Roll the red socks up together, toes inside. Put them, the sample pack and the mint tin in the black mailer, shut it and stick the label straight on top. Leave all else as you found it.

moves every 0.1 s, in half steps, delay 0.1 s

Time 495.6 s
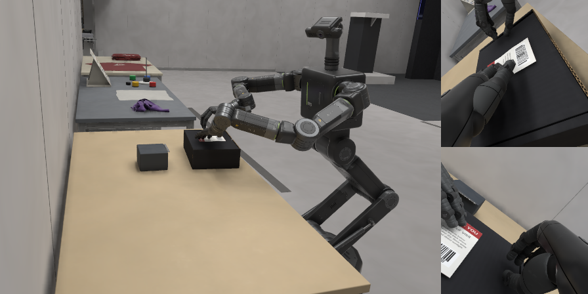C518 R492622694452587485417450474014t515533624i521562625m504562625r487563622l472565609e532586787 L501632644495599510538511408030t556396574i527356597m502347602r483355597l461377585e584599609

R500514500 L544512509504500501500e540522471
Rt500495501 L551512512504500501500m503505506
Rt500493502 L557512513504500499500
Rt500492502 L559512513504502499500m504505506
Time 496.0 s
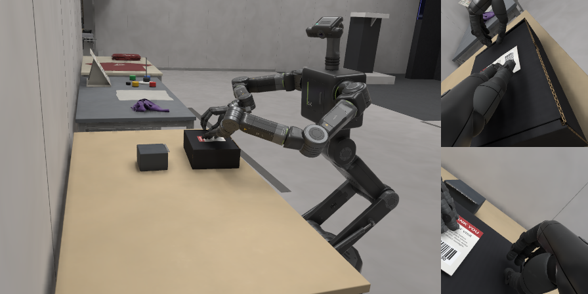C518 R492622694452587485417450475011t515536623i521562625m504562625r487563622l472565609e532587788 L509633646493599514538515409030t556396574i527356597m501347602r483355597l461377585e591603604

Rt500491502 L561512514504502499500m505505506
Rt500490502 L552510520504502499500m505504505
Rt500489503 L535508531502502500500m504505505
Rt500488503 L512506537m503505505
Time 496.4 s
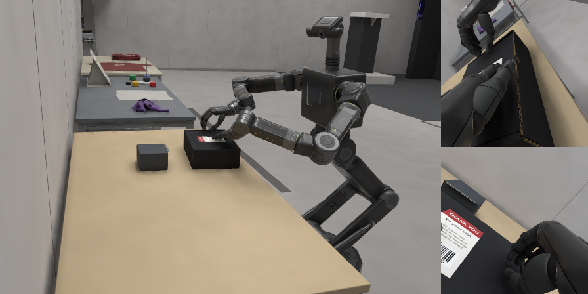C518 R492622694452586485417450475012t515535623i521562625m504562625r487563622l472565609e532587788 L520635650492598518538520409030t556396574i527356597m505347603r483355597l461377585e602609599

Rt500488503 L490504540
Rt500487503 L470504529
Rt500486503 L453504510
L440502494m498504504
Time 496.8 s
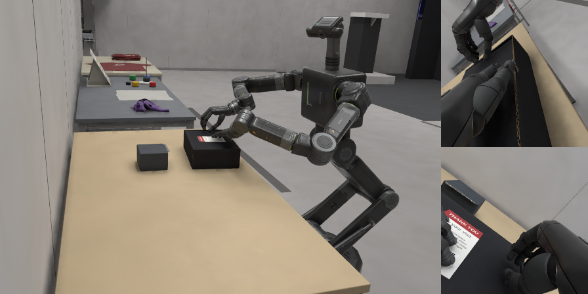C518 R492622694452586485417450475012t515535624i521562625m504562625r487563622l472565609e532587788 L517635655492598519537521409030t556396574i527356597m508347603r483355597l461377585e599610602

Rt500485503 L435502486m498504504
L433502485m497505504
Rt500484503 L435502484m497504504
L443502487m496505504
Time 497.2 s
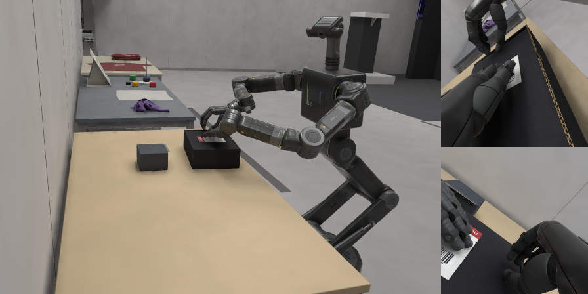C518 R492622694452586485417449475013t515534624i521562625m504562625r487563622l472565609e532587787 L505635653492598519536521409030t556396574i527356597m509347602r483355597l461377585e589606608

Rt499483502 L454502489m495506506
L470502493m495506506
Rt499483502 L485502494m494505505
Rt499482502
